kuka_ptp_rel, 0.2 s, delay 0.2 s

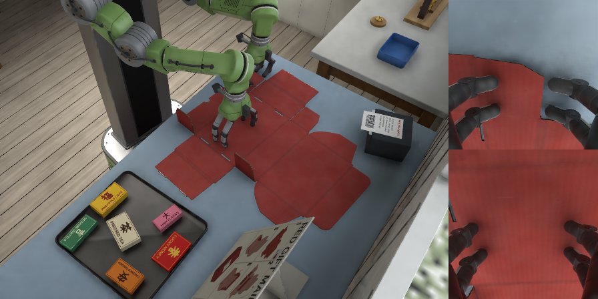R joints -21 6 35 62 134 129 64, 511 -30 17, 1 0 -100, -1 100 0, 101, tips 19 -60 147, 18 57 147, -18 60 147, -18 -55 147. L joints 2 -28 44 91 135 135 42, 384 186 4, 1 -10 -100, -5 99 -10, 52, tips 18 33 133, 18 -34 134, -18 -34 134, -18 34 133. Torso joints 696. Base. Camera 1061 -602 976, -43 42 -80, 69 73 1

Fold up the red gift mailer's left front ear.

R: GRIP(110.1)
R: SET_index({index_x 0.0, index_y 2.2, index_z -0.7})
R: SET_middle({middle_x 0.0, middle_y -1.1, middle_z 0.7})
R: SET_ring({ring_x 0.0, ring_y -1.7, ring_z -0.6})
L: PTP_REL {A1 -0.75, A2 -0.01, A3 0.25, A4 0.09, A5 -0.33, A6 0.45, A7 0.46}
L: GRIP(52.0)
